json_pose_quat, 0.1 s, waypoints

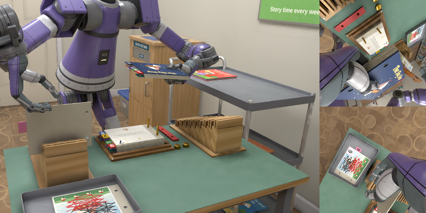R 506 -453 277, 33 76 -57, -12 -56 -82, 22, tips 15 29 124, 21 65 125, 4 66 125, -13 66 122. L 365 93 268, -18 -94 27, 5 27 96, 12, tips 15 -35 124, 21 -62 125, 4 -62 125, -13 -60 122. Base. Camera 1293 -787 538, -70 64 -31, 66 75 4
{"right": {"position": [0.506, -0.453, 0.277], "rotation": [0.449, -0.876, 0.131, -0.119], "gripper": 0.022, "thumb": [0.015, 0.029, 0.124], "index": [0.021, 0.065, 0.125], "middle": [0.004, 0.066, 0.125], "ring": [-0.013, 0.066, 0.122]}, "left": {"position": [0.365, 0.093, 0.268], "rotation": [0.795, 0.600, -0.056, -0.076], "gripper": 0.012, "thumb": [0.015, -0.035, 0.124], "index": [0.021, -0.062, 0.125], "middle": [0.004, -0.062, 0.125], "ring": [-0.013, -0.060, 0.122]}, "base": [0.000, 0.000, 0.000]}

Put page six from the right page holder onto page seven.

{"right": {"position": [0.479, -0.453, 0.286], "rotation": [0.435, -0.876, -0.056, -0.201], "thumb": [0.015, 0.028, 0.124], "index": [0.022, 0.065, 0.125], "middle": [0.004, 0.065, 0.125]}, "left": {"position": [0.364, 0.093, 0.270], "rotation": [0.799, 0.594, -0.055, -0.077], "gripper": 0.000, "thumb": [0.016, -0.063, 0.111], "index": [0.020, -0.046, 0.119], "middle": [0.004, -0.054, 0.121], "ring": [-0.012, -0.055, 0.120]}, "base": [0.000, -0.001, -0.001]}
